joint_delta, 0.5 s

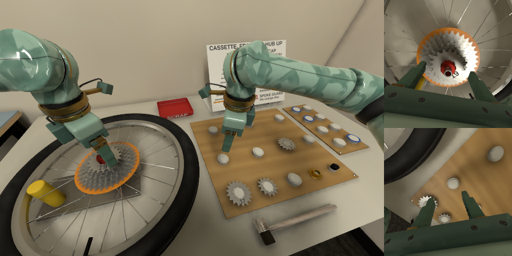R joints 103 48 -78 120 139 -124 55, 454 -191 131, 0 1 -100, 87 -50 0, 57. L joints 132 37 -108 111 140 -98 49, 475 148 156, 0 0 -100, -77 -64 0, 90. Torso joints 210. Base. Head -14 43. Camera 206 -20 441, 71 -18 -68, -25 -97 0

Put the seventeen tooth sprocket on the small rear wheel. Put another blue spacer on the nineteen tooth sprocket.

R397744586504472493260503 L546375528503557532597500 T501 B500500500
